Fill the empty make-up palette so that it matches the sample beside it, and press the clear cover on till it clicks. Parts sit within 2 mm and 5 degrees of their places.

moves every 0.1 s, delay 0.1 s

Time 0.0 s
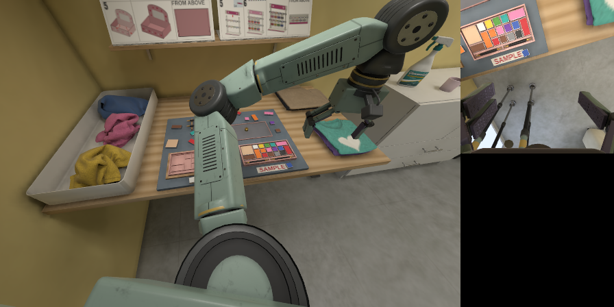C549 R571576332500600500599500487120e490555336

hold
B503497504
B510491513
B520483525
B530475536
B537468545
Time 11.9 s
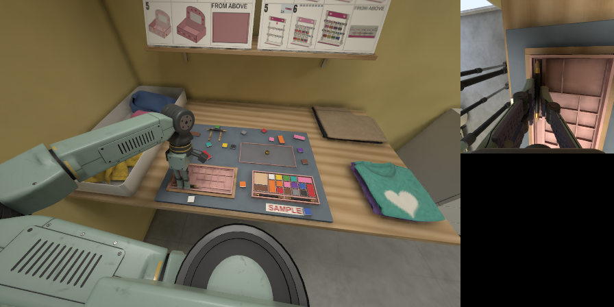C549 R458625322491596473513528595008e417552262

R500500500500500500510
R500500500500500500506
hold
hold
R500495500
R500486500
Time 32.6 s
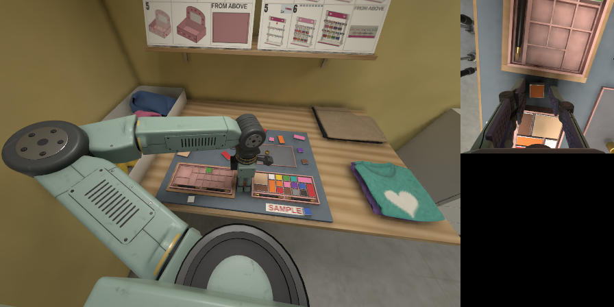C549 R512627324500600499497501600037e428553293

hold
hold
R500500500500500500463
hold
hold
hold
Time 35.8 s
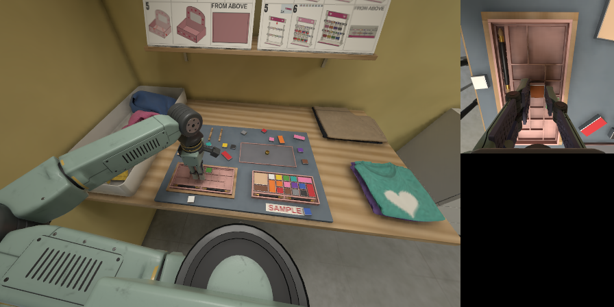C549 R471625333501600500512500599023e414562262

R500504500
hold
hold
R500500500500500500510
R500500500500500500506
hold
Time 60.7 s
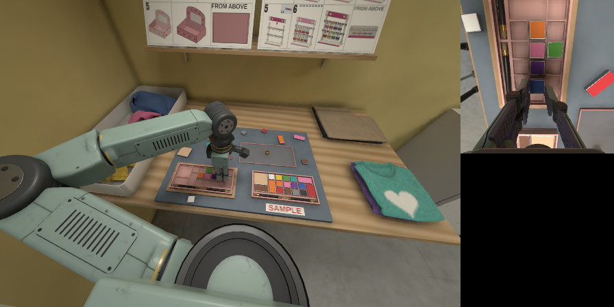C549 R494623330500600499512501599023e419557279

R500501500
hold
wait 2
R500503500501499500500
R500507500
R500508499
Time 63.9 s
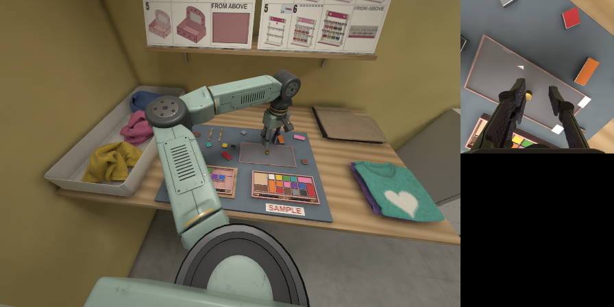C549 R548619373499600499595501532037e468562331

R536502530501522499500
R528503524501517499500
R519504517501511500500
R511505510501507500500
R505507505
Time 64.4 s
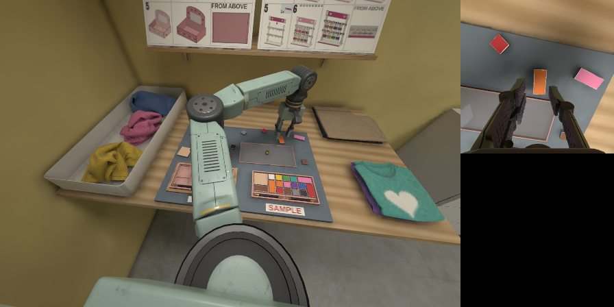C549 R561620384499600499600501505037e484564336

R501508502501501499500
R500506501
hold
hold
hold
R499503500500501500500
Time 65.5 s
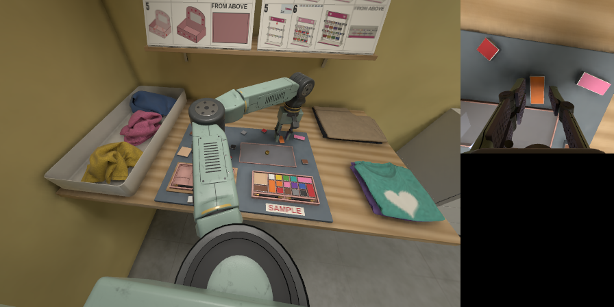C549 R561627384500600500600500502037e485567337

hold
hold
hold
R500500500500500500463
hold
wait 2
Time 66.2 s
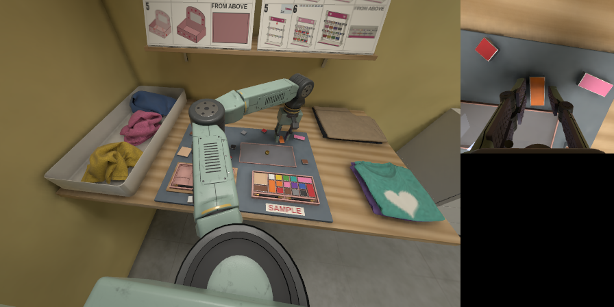C549 R561627384500600500600500502033e484568337

hold
hold
hold
hold
R500495500
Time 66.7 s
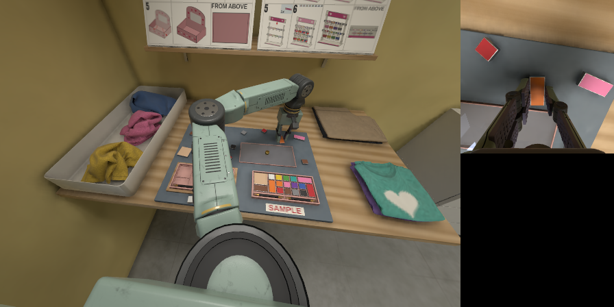C549 R561627384500600500600500502024e484568337

R500485500
R496481498
R489485493500501500500
R479491488
R468494483500501500500
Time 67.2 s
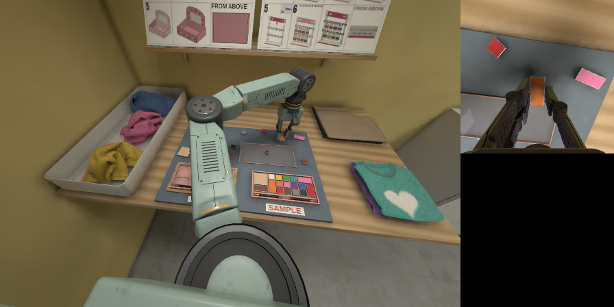C549 R559621383500600500600500501023e482564336

R458496478500502500500
R450497473
R445498470499502500500
R444500469498502500500
R446500469498503501500
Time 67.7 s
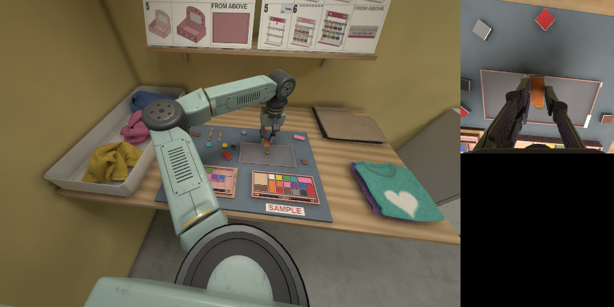C549 R534619369501600501600499498023e452563323

R444501469499503501500
R445500470
R444500469499502500500
R445500469
R445500470499502500500
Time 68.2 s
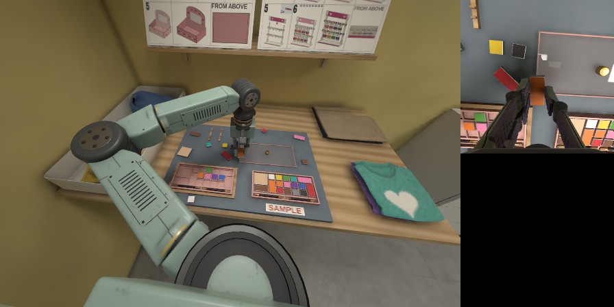C549 R505619353500600501600500494023e428564299

R445500470499503501500
R445500470499503501500
R446501470
R452501474499502500500
R459502478
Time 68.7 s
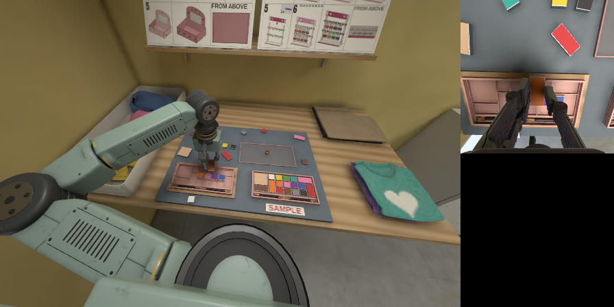C549 R476619337500600501599500490023e414568268

R470502484
R479504489500501501500
R486505493
R493506496
R498507499
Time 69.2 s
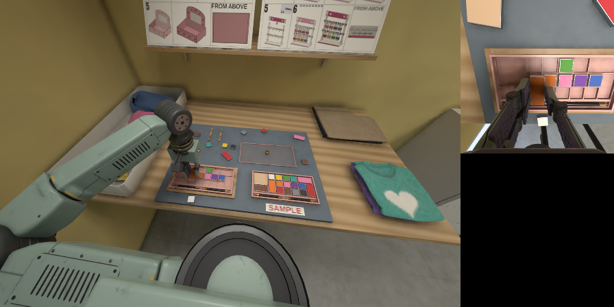C549 R464621331500600501599500488023e412571257

R500505500
hold
hold
R500500500
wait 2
R499503500499500500500
R499506500
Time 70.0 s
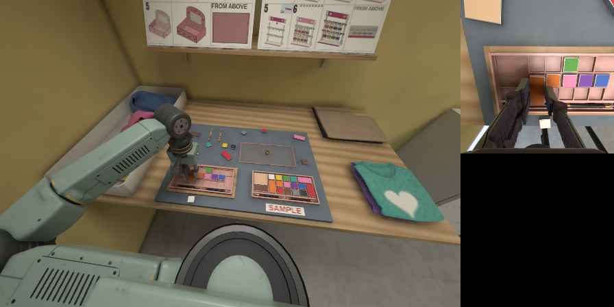C549 R463623330500600500599500488023e412572256

R500506500
R500504500
R500502500
R500501500
hold
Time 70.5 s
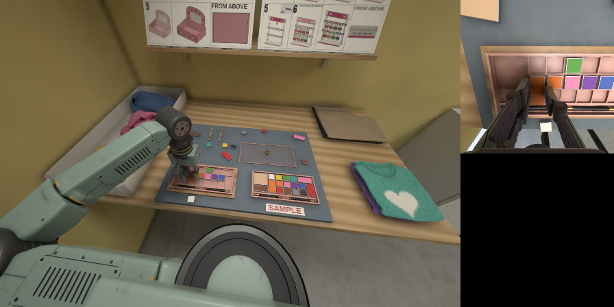C549 R463625330500600500599500488023e412573256

hold
R500500500500500499510
R500500500500500499506
R500500500500500500500
hold
R500495500
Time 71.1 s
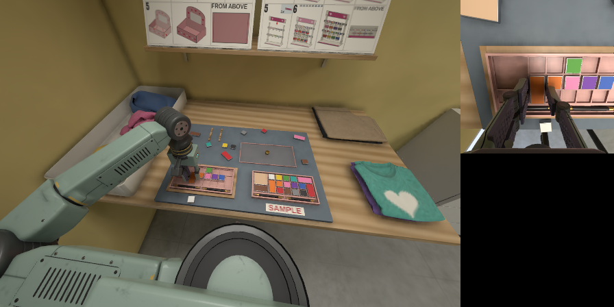C549 R463625330500600500599500488030e412573256

R500486500
R499483503500498500508
R499489509500494500500
R498496518500488500500
R497498528500483500500
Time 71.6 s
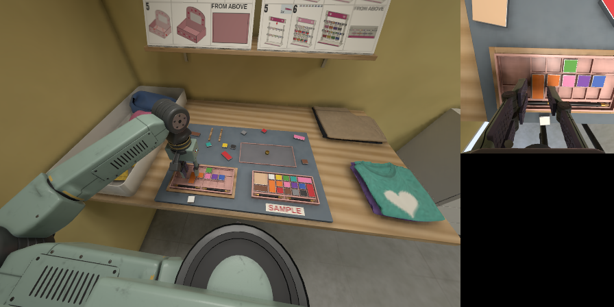C549 R463620332500600500600500492035e413570258

R496498537500477500500
R495499543500473500500
R495500546500471500500
R494500548501469500500
R494500548501469501500
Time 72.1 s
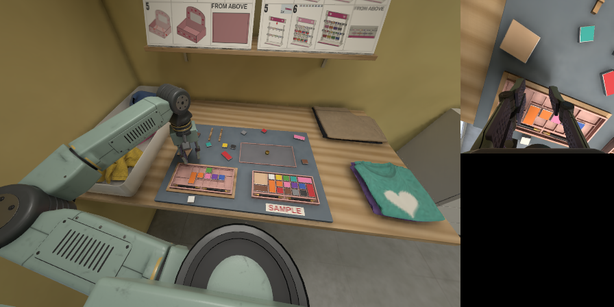C549 R461619354501600499592500539038e417566277

R495500547501470501500
R495500547501470500500
R494500548501470500500
R494501545501472501500
R495501541501474501500
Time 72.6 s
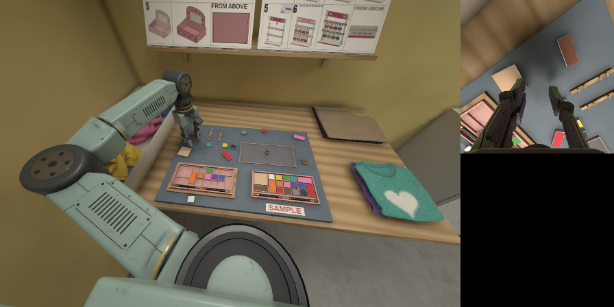C549 R458619379501600499557500582038e427564297

R496502533501478501500
R497503527501482501500
R498504519501488501500
R498505511501493500500
R499507505501497500500
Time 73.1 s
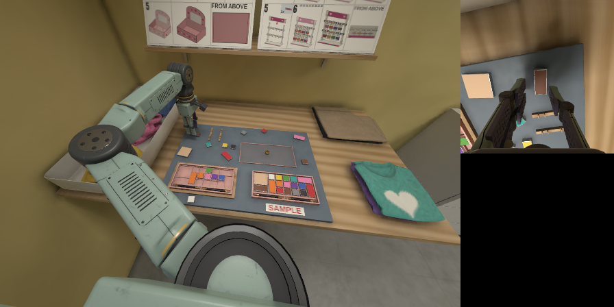C549 R456620393500600499529500596038e433565306

R499507502
R500506501
hold
hold
hold
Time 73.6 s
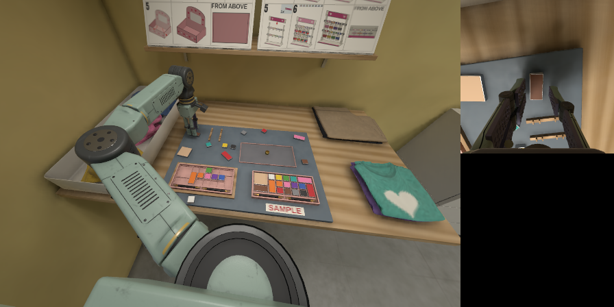C549 R456623395500600500526500597038e434566307

R500504499
R500507499
R500509499
R500508499
R500506500
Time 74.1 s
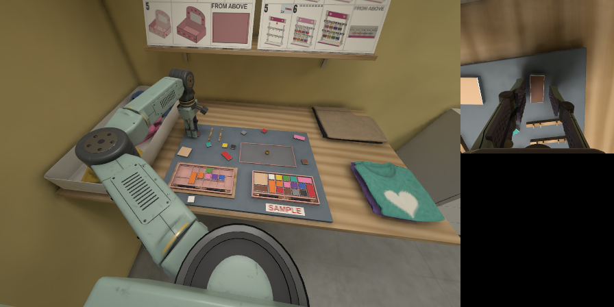C549 R456626394500600500526500596038e433567307

R500503500
R500501500
hold
hold
R500500500500500500462
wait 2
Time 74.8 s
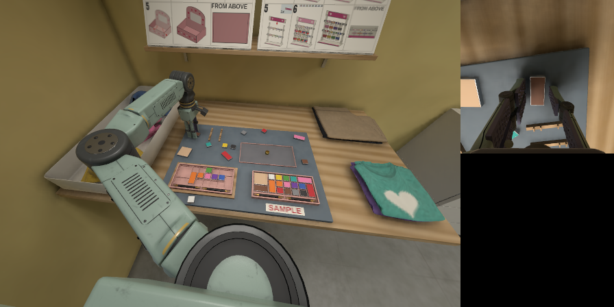C549 R456627394500600500526500596037e433568306

hold
hold
hold
hold
hold
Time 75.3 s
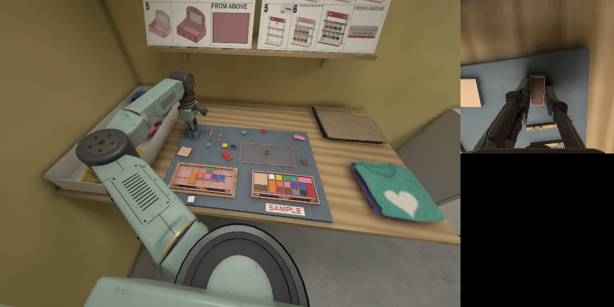C549 R456627394500600500526500596024e433568307

R500495500
R500486500
R500482496
R499485488500499501500
R499491477
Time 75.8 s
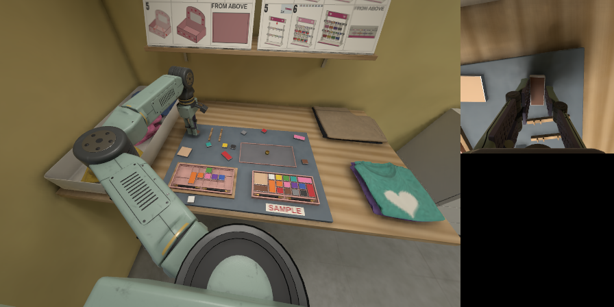C549 R456623394500600500526500596023e433566306

R498493467499498500500
R498495457499497499500
R497498448499496499500e475500457
R497499443499496499500e476500452
R497500440499497499500e479499450
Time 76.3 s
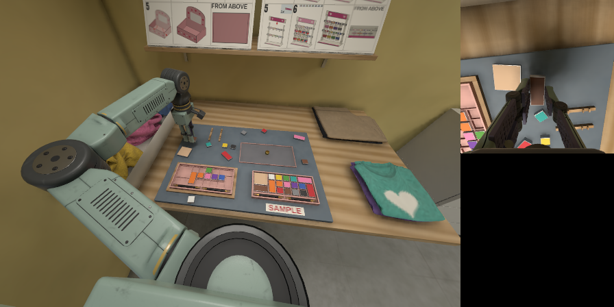C549 R455619375499600501522499598023e423563290

R497500442498497500500e483500451
R497501441498496500500
R498500444499496499500
R498500449499497499500
R498502458498498499500
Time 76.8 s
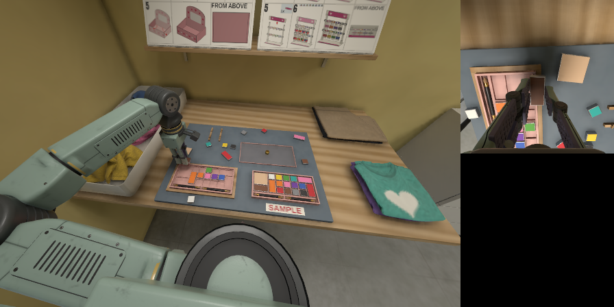C549 R453619342499600501515499599023e413563258

R498503467498498500500
R499504477499498500500
R500505486
R500506493
R500507497
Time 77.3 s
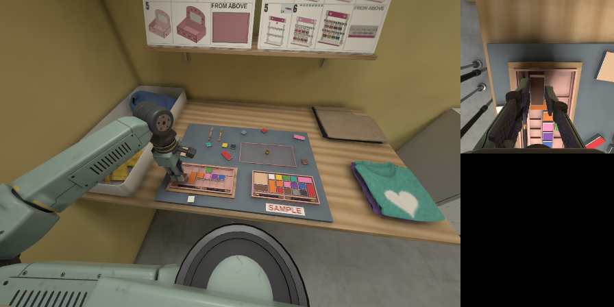C549 R453621328499600500512500599023e413564247

R500506499
hold
hold
hold
R499502501
R499505502500500499500
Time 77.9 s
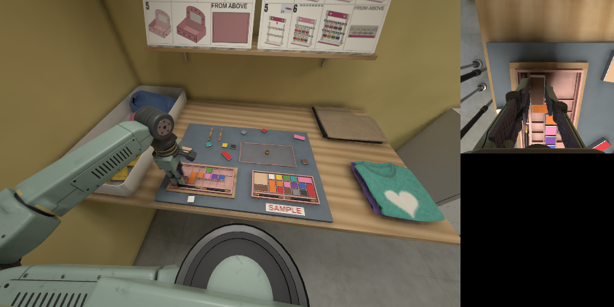C549 R453623328500600500512501599023e413564247

R499505501
R500504500
hold
hold
hold
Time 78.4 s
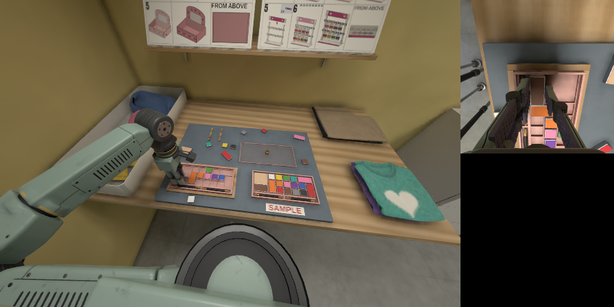C549 R452625328500600500512500599023e413566247

hold
R501499500
hold
R500501500
hold
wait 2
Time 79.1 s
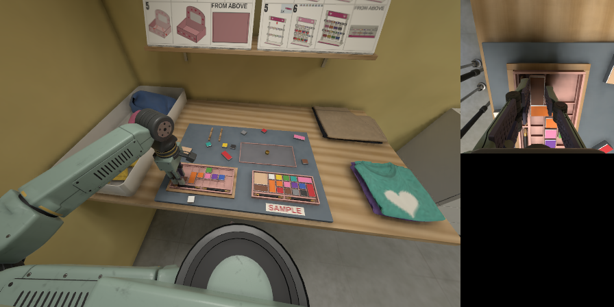C549 R452625328500600499512500599023e413566247

R500500500500500500510
R500500500500500500506
hold
hold
R500495500
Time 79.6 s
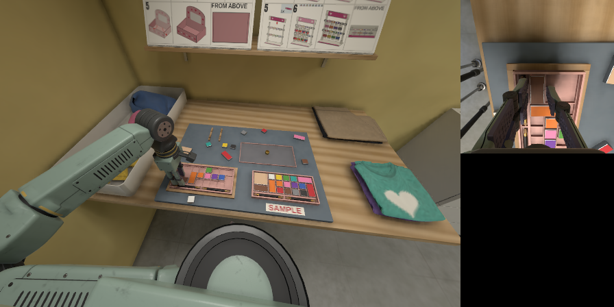C549 R452625328500600499512500599030e413566247

R500485500
R504483503500501500508
R510490508500502500500
R520496516500504500500
R529498524500506500500
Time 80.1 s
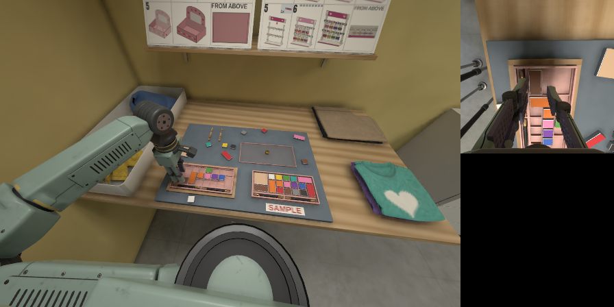C549 R455619330501600500514500599037e413563253

R538499530500508500500
R545499536500509500500
R549500539501510500500
R550500540501511500500
R550500540501511500500
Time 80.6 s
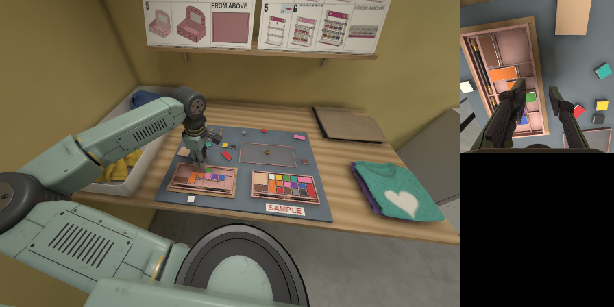C549 R475619346500600499528501596038e418561277

R552500541501511500500
R551500540501510500500
R551500541501511500500
R550500541501511500500
R552500542501511499500
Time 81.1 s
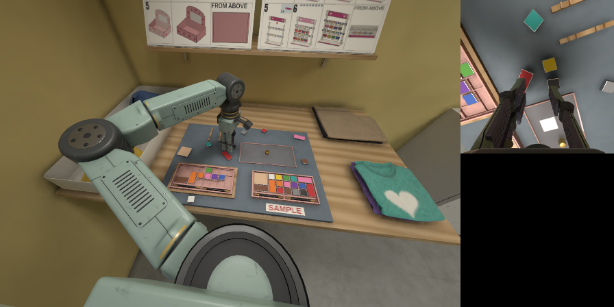C549 R502619367499600499546501589038e435560307

R551500541501511499500
R550500541501511500500
R548501539501510500500
R543501535502509500500
R536502530502508499500
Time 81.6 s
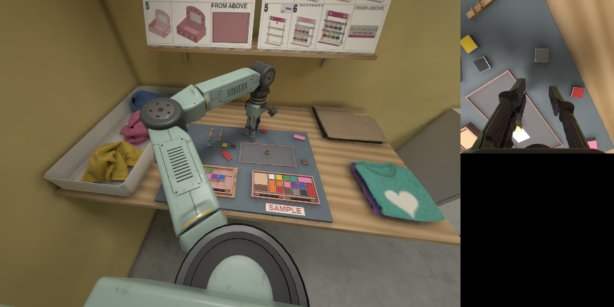C549 R529619389500600499563501578038e463562329

R528503524502506499500
R518504516501504500500
R511505510501503500500
R505507506
R501508503
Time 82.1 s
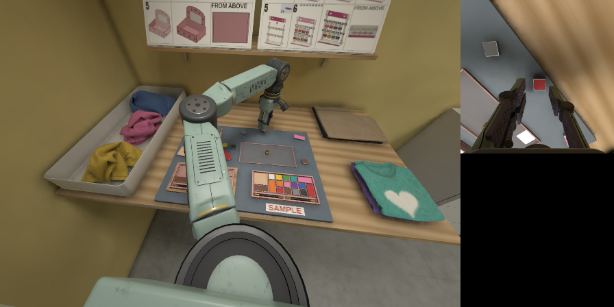C549 R543621400500600500571500570038e480565336

R500506501
hold
hold
R499500500
hold
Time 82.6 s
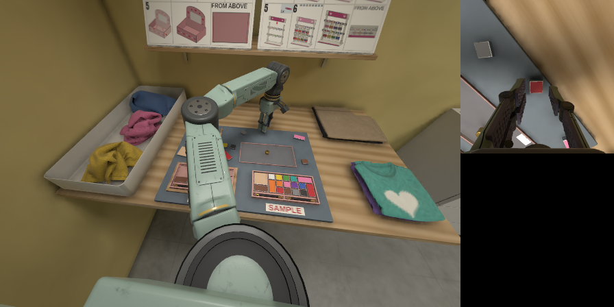C549 R544623400500600500571500570038e480565336

hold
hold
R500504500500499500500
R500507500
R499509500499499500500
R499508499
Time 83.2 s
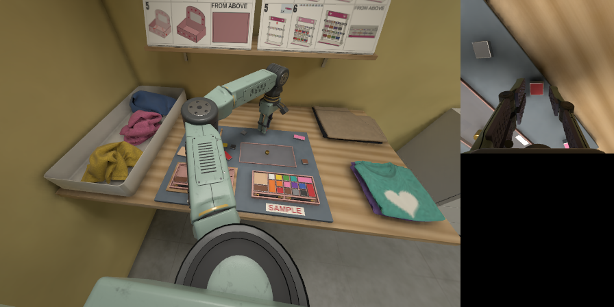C549 R543625400500600500570500571038e480566336

R500506499500499500500
R500504500
hold
hold
hold
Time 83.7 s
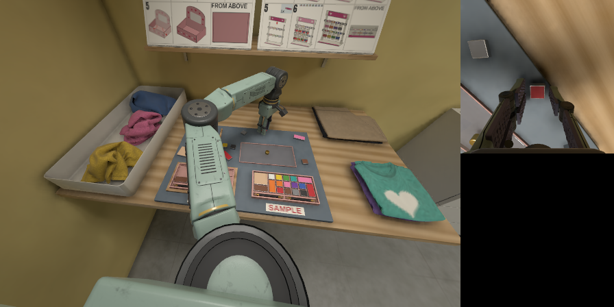C549 R543627400500600500569500572038e480567336

R500500500500500500462
hold
hold
hold
hold
hold
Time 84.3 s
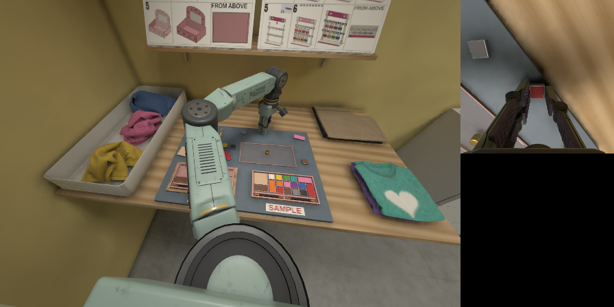C549 R543627400500600500569500572024e480567336

R500498500
R500490500
R499482499
R494483493500499500500
R487488486500497500500
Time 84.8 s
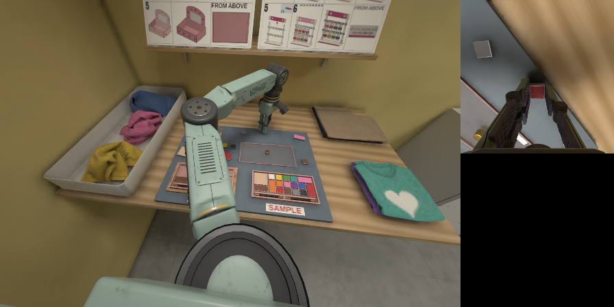C549 R543623400500600500569500572023e480565336

R477493478500494500500
R469494470499492500500
R461496461499490500500
R455498454499489500500
R453499452499488500500
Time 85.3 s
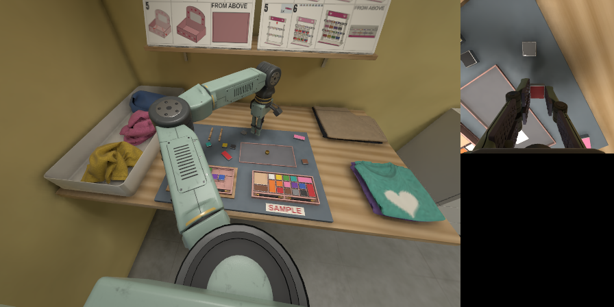C549 R530619387500600501561499580023e461561328

R453500452498488500500
R453500453498488500500
R452500452498488500500
R453500452499488500500
R453500452499488500500e462502444
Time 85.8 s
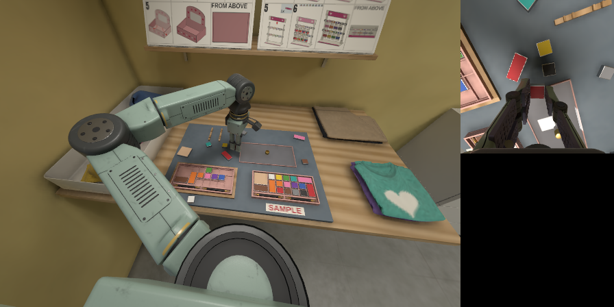C549 R505619362500600501542499591023e434559305

R454500453499488500500
R454500453499488500500
R458501457499490500500
R461501461498490500500
R469502469498492500500
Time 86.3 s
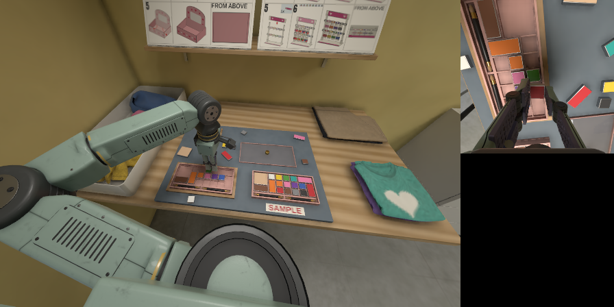C549 R479619335501600501521499598023e415561266

R478503478499494500500
R486505486
R491506492500498501500
R496507497
R499506499
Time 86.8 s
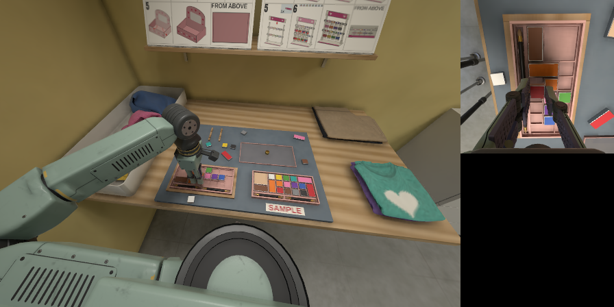C549 R470621326500600500513500599023e413562255

R500504500
hold
hold
hold
R499502499
R499505499499499499500
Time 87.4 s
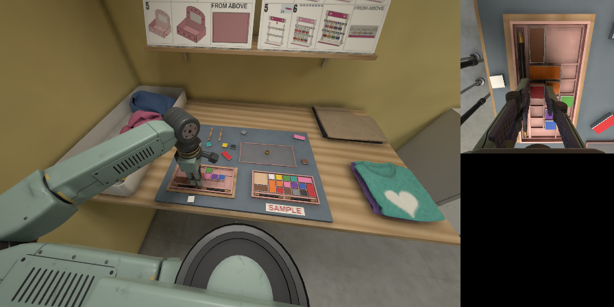C549 R470623326500600500513500599023e413563255

R500506500
R500505500
R500502500
hold
hold
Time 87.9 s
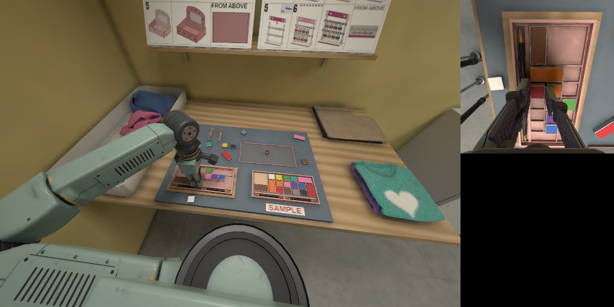C549 R470625326501600499512500599023e413564255

R500500500500500500510
R500500500500500500506
hold
hold
R500495500
R500485500
